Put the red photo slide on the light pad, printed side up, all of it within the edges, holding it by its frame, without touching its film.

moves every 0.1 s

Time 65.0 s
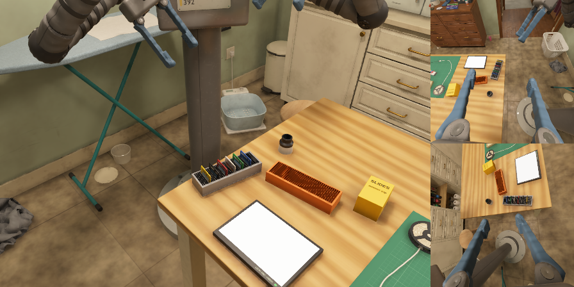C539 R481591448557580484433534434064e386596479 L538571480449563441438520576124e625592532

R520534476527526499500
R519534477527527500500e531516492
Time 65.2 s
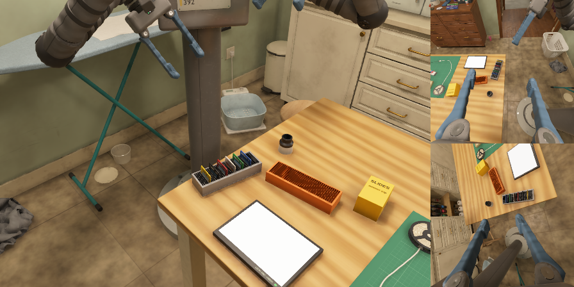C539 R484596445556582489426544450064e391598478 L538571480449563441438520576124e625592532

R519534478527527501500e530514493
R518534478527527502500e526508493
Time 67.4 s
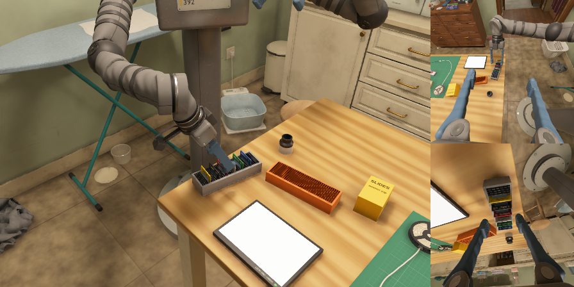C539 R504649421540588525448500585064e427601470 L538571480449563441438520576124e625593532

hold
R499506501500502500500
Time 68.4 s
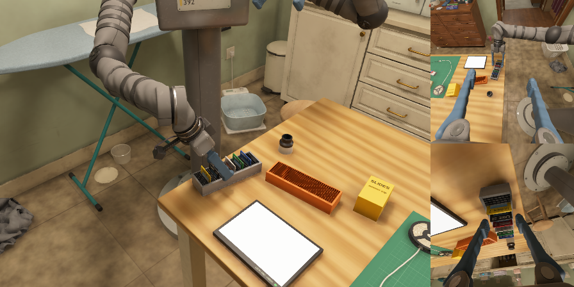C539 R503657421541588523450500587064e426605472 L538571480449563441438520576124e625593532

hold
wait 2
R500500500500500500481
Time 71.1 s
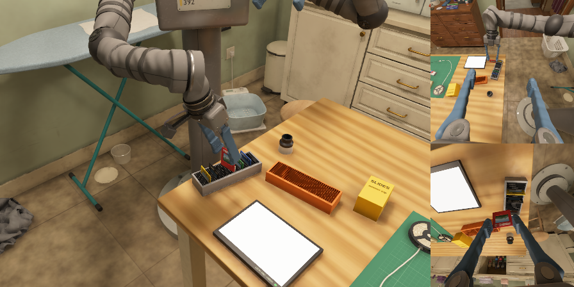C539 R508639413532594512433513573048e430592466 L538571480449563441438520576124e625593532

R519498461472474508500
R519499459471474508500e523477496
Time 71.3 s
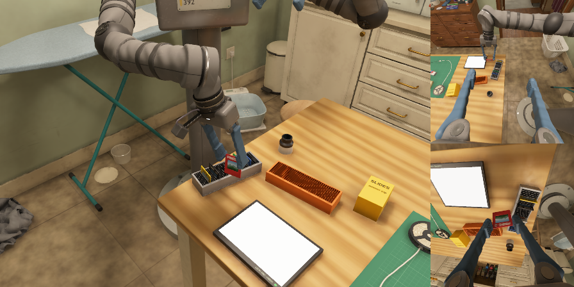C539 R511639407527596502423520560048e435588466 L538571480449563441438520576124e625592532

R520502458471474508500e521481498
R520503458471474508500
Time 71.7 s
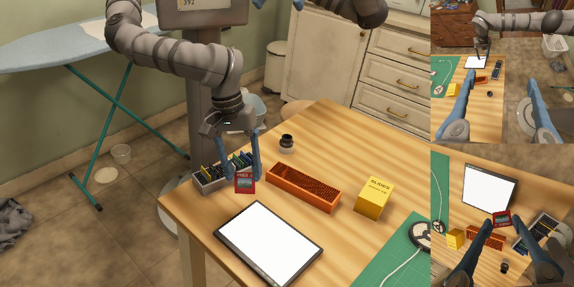C539 R517641394521596479408526528048e443583465 L538571480449563441438520576124e625592532

R521510460471473508500
R520513461471473507500
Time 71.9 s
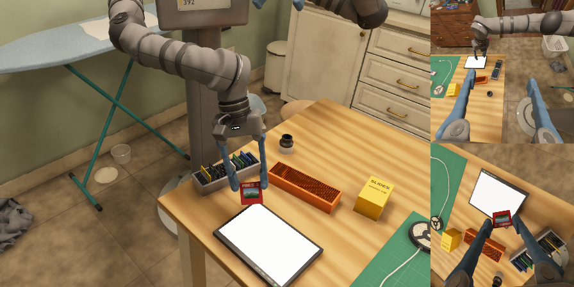C539 R520642387521592468404525510048e445582466 L538571480449563441438520576124e625592532

R520517464471473507500e506511504
R519522466471473507500e503516504
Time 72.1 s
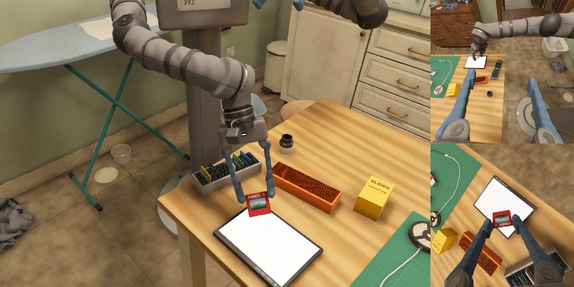C539 R523645381523587457403521492048e447584466 L538571480449563441438520576124e625593532

R517526469471473507500
R516530473472474507500
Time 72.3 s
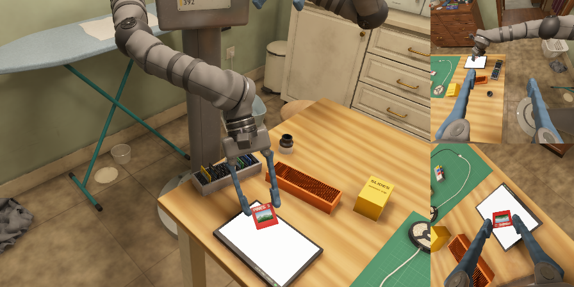C539 R526649376526581447404514475048e448586467 L539571480449563441438520576124e625593532

R512529480475477506500
R509526487479481505500
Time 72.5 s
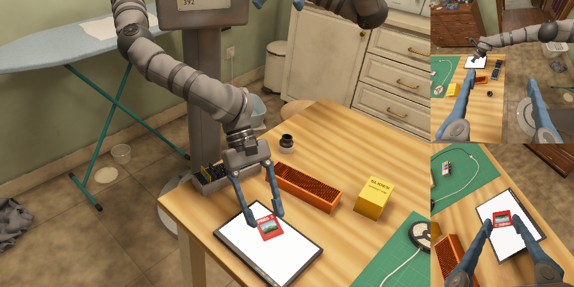C539 R528653373530574440408506461048e449590468 L539571480449563441438520576124e625593532

R506523492485487503500
R503521495491492502500
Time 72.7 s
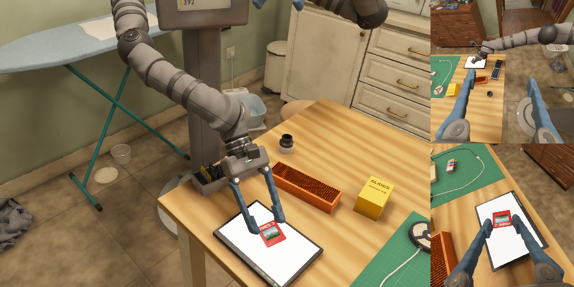C539 R529657372533570437411501454048e448594469 L538571480449563441438520576124e625593532

R502517497
R501512498
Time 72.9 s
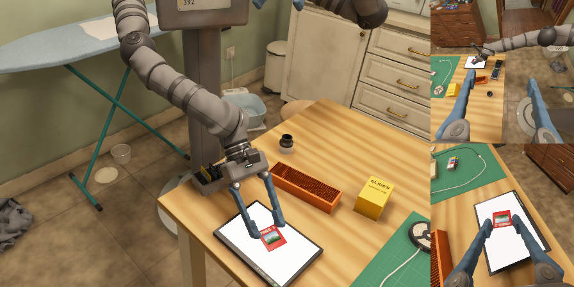C539 R529659371534569436412500452048e449596470 L538571480449563441438520576124e625593532

R500508499
R500506500
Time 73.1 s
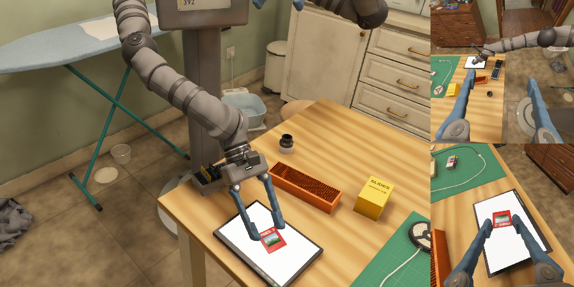C539 R529661371535568436412500452048e450597471 L538571480449563441438520576124e625593532

hold
hold
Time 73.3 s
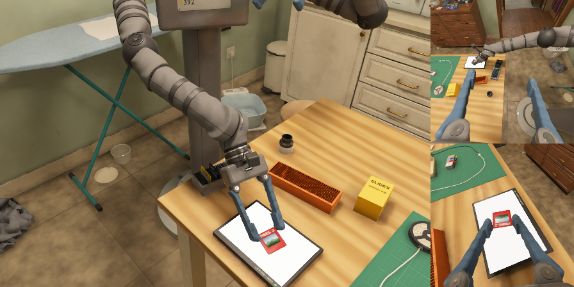C539 R529661371535568436412500452048e450597471 L538571480449563441438520576124e625593532

hold
R500500500500500500523
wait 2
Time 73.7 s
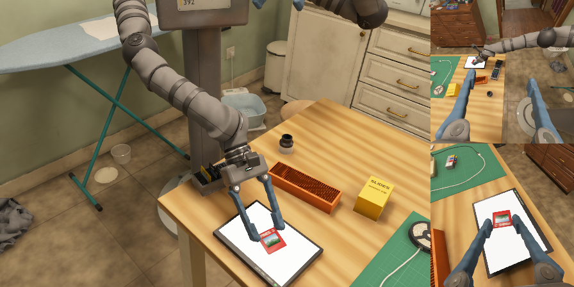C539 R529661371535568436412500452048e450597471 L538571480449563441438520576124e625593532

R500500500
hold
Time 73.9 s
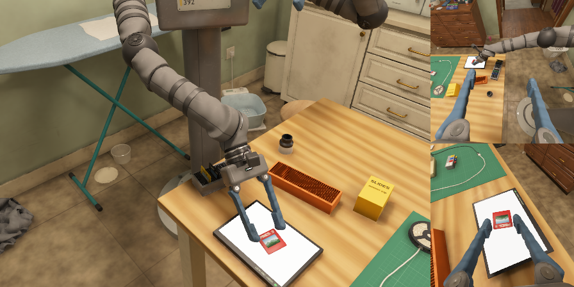C539 R529661371535568436412500452062e450597471 L538571480449563441438520576124e625593532

hold
R500499501
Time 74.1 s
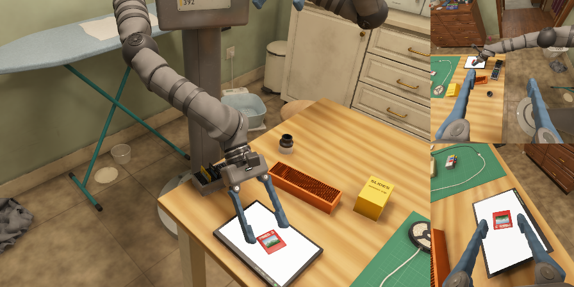C539 R529661371534568436412500452072e450597471 L538571480449563441438520576124e625593532

R499491503
R496481507
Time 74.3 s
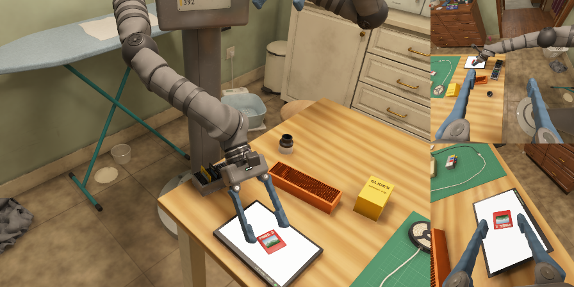C539 R529661371535568436412500452072e449597471 L539571480449563441438520576124e625593532

R492464513
R489451519
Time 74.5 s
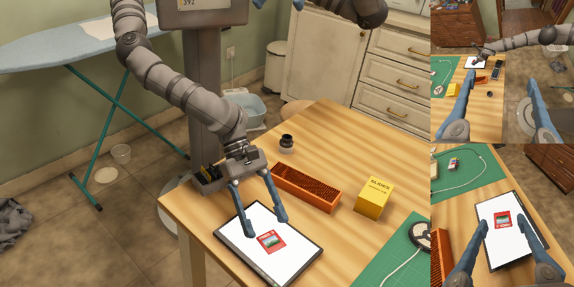C539 R528656373534568436412500452072e444596469 L539571480449563441438520576124e625593532

R488441523
R487439524
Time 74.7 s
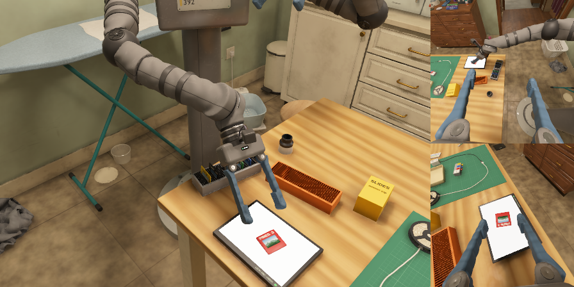C539 R527647376534568435412500453072e437592467 L538571480449563442438520576124e625593532

R489447521
R491459516
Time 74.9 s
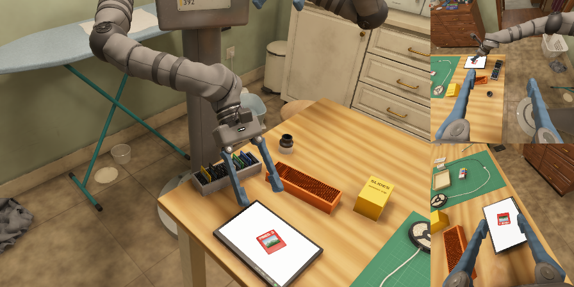C539 R525638380534568435412499453072e431587465 L538571480449563442438520576124e625593532

R495475510
R497487505
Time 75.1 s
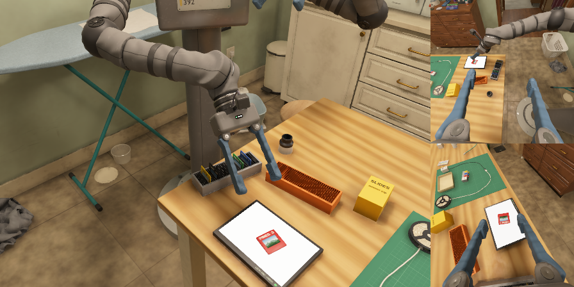C539 R523633382534568435412499453072e428584464 L538571480449563442438520576124e625593532

hold
hold
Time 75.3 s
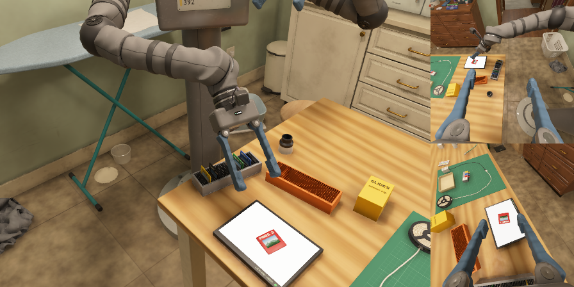C539 R523632383534568436412500452072e427584464 L538571480449563441438520576124e625593532

hold
hold
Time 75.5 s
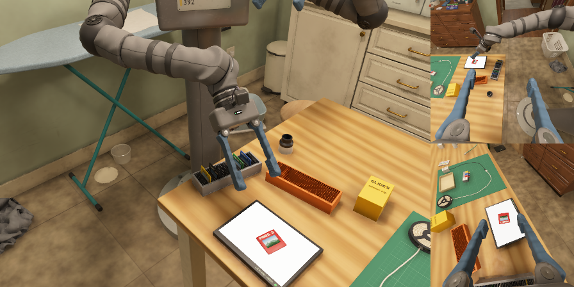C539 R523632383535568436412500452072e427584464 L538571480449563441438520576124e625593532

hold
hold
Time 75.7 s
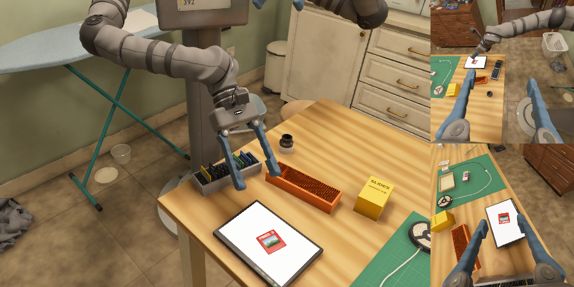C539 R523632383535568436412500452072e427584464 L538571480449563441438520576124e625593532

hold
hold
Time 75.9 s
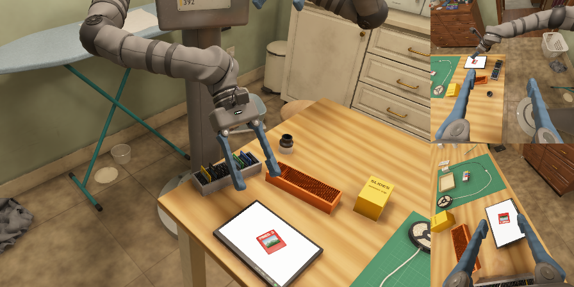C539 R523632382535568436412500452072e427584464 L538571480449563441438520576124e625593532

hold
hold
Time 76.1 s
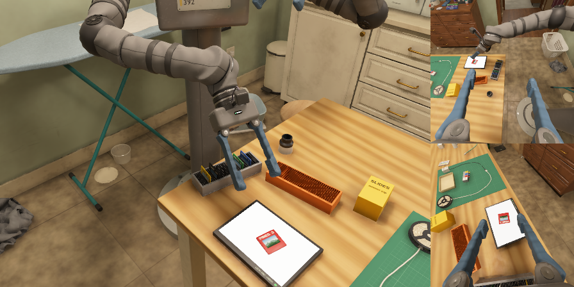C539 R523632382534568436412500452072e427584464 L538571480449563441438520576124e625593532

done
